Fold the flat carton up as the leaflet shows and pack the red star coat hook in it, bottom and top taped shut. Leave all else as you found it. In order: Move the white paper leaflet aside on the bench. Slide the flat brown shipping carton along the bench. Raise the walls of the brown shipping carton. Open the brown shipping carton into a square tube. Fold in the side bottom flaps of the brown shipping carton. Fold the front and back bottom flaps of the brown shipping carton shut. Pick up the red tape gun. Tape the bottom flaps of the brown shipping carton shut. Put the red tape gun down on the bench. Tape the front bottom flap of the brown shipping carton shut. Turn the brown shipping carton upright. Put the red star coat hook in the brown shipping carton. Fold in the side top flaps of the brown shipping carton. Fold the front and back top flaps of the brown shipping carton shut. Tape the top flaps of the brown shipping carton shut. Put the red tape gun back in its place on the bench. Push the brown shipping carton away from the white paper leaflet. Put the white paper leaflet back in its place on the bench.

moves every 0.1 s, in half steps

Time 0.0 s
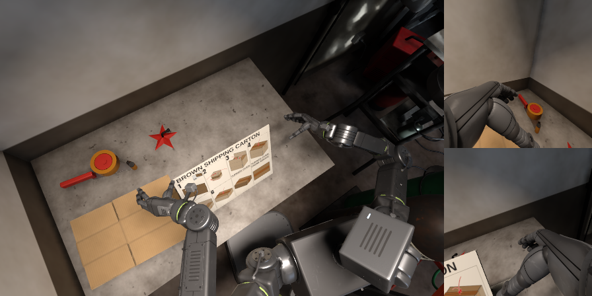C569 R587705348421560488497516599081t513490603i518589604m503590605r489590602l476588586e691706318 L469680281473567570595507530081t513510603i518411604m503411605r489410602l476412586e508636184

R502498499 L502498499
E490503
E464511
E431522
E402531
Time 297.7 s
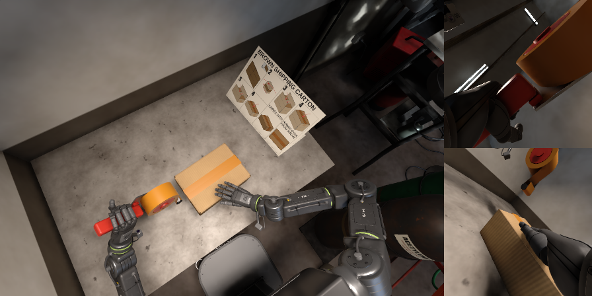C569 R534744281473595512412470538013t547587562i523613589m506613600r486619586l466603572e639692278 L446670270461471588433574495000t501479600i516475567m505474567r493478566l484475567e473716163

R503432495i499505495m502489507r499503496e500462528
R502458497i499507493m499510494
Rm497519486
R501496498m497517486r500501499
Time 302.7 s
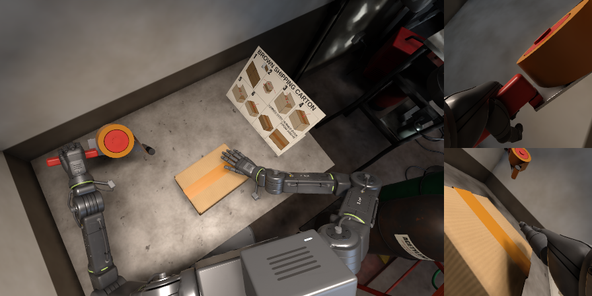C569 R538737312479596518426472561025t547587562i522621581m504629586r485622582l466603572e639687284 L400685313444550566497579438000t501479600i516475567m505474567r493478566l484475567e439710202

L449600489464480472500
L447604488465482470500
L445608487465482468500
L443610487465484468500
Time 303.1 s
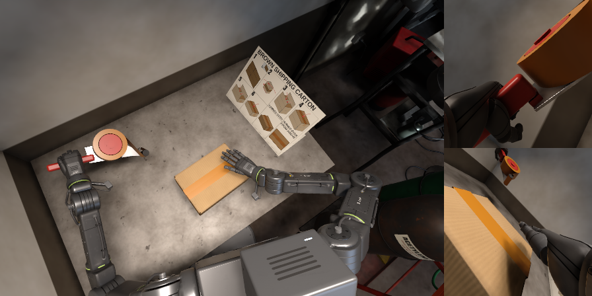C569 R538737312479596518426472561025t547587562i522621581m504629586r485622582l466603572e639687284 L391703311447570547516563424000t501479600i516475567m505474567r493478566l484475567e437708203

L443610487467486468500
L442612486469490467500
L442612486471490468500
L440612486474492466500
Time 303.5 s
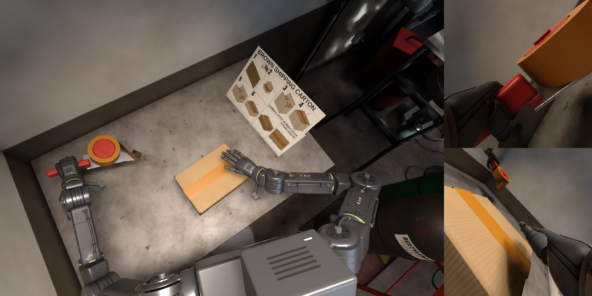C569 R538737312479596518426472561025t547587562i522621581m504629586r485622582l466603572e639687284 L382724309458586529531544416000t501478600i516475567m505474567r493478566l484475567e433705206

L440612486474492466500
L440612486476492465500
L443606487480492468500
L461572490488494476500
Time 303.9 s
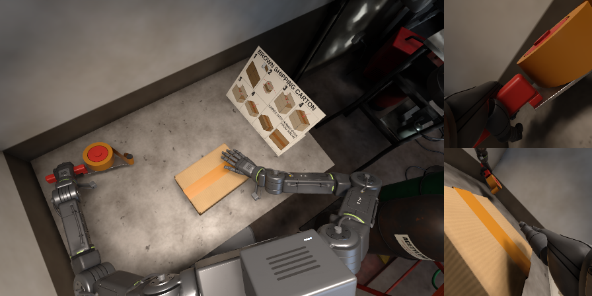C569 R538737312479596518426472561025t547587562i522621581m504629586r485622582l466603572e639687284 L373742306472595515540526412000t502478600i516475567m505474567r493478566l484475567e429701215

L481534493
hold
L503494497501500498500
hold
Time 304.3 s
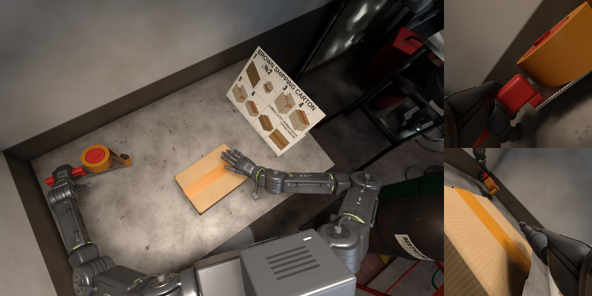C569 R538737311479596518426472561025t547587562i522621581m504629586r485622582l466603572e639687284 L369749305478597511544519412000t502478600i516474567m505474567r493478566l484475567e428700218

hold
L501508504506500508500
L500520508512502516500
L501530511517502523500
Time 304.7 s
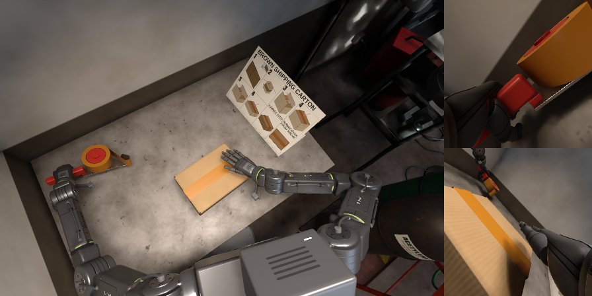C569 R538737312479596518426472561025t547587562i522621581m504629586r485622582l466603572e639687284 L369750306476596512543521412000t502478600i516474567m505474567r493478566l484475567e429701218

L501532511518502526500
L504534507514502518500
L503536503
L504530501
